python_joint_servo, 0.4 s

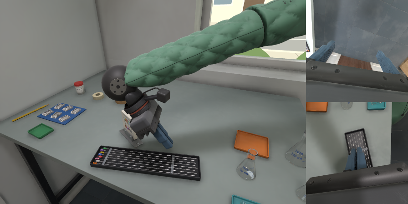R joints 110 50 -125 85 118 -104 19, 755 -455 94, -57 -6 -82, -15 99 4, 4. L joints 104 25 -86 101 104 -97 78, 715 -43 298, 0 0 -100, 0 100 0, 110. Torso joints 544. Camera 660 -104 435, 31 -81 -50, -94 -34 -3
right.servo_j([1.919, 0.873, -2.188, 1.482, 2.061, -1.815, 0.326])
right.gripper.move(0.004)
left.servo_j([1.818, 0.430, -1.495, 1.762, 1.819, -1.700, 1.358])
left.gripper.move(0.110)
torso.move(0.544)

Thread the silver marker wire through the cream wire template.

right.servo_j([1.897, 0.821, -2.215, 1.440, 2.061, -1.867, 0.318])
right.gripper.move(0.007)
left.servo_j([1.819, 0.428, -1.495, 1.762, 1.820, -1.699, 1.360])
